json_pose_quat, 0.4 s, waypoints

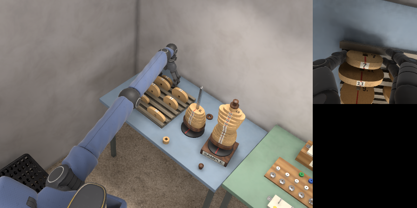R -127 -1306 55, 0 0 -100, -94 34 -1, 102, tips 0 -61 177, 15 68 178, -15 60 179. Base. Camera -445 397 1645, 15 -67 -73, -96 -29 7
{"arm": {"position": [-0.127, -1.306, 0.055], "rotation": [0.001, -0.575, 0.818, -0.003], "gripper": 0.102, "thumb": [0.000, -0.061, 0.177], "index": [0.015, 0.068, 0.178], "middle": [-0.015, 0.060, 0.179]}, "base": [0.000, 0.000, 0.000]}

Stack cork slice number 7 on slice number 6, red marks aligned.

{"arm": {"position": [-0.127, -1.306, 0.054], "rotation": [0.000, -0.575, 0.818, -0.004], "gripper": 0.084, "thumb": [0.000, -0.038, 0.177], "index": [0.015, 0.067, 0.178], "middle": [-0.015, 0.044, 0.179]}}
